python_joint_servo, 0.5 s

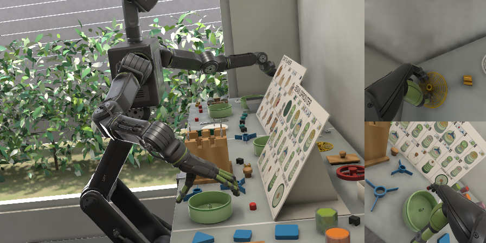R joints 149 113 -131 55 99 -74 -65, 273 -720 50, 1 1 -100, 98 18 1, 96, tips 15 -30 113, 21 123 113, 4 123 114, -13 124 110, -29 120 89. L joints 65 35 -25 23 40 -51 -4, 653 544 26, -1 0 -100, -94 -34 1, 34, tips 15 -22 124, 24 -72 125, 6 -71 125, -10 -40 66, -21 -39 60. Torso joints 447. Base. Camera 341 -1897 583, -9 96 -26, 99 6 -13
right.servo_j([2.601, 1.964, -2.286, 0.961, 1.725, -1.292, -1.130])
right.gripper.move(0.096)
right.move_thumb(0.015, -0.030, 0.113)
right.move_index(0.021, 0.123, 0.113)
right.move_middle(0.004, 0.123, 0.114)
right.move_ring(-0.013, 0.124, 0.110)
right.move_little(-0.029, 0.120, 0.089)
left.servo_j([1.131, 0.616, -0.432, 0.403, 0.691, -0.896, -0.078])
left.gripper.move(0.034)
left.move_thumb(0.015, -0.022, 0.124)
left.move_index(0.024, -0.072, 0.125)
left.move_middle(0.006, -0.071, 0.125)
left.move_ring(-0.010, -0.040, 0.066)
left.move_little(-0.021, -0.039, 0.060)
torso.move(0.447)
base.move(0.000, 0.000, 0.000)

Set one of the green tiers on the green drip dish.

right.servo_j([2.627, 1.975, -2.337, 0.944, 1.736, -1.262, -1.155])
right.move_thumb(0.015, -0.029, 0.113)
right.move_ring(-0.013, 0.125, 0.110)
left.servo_j([1.150, 0.593, -0.427, 0.321, 0.697, -0.844, -0.117])
left.move_thumb(0.015, -0.023, 0.124)
left.move_middle(0.006, -0.072, 0.125)
left.move_ring(-0.010, -0.041, 0.067)
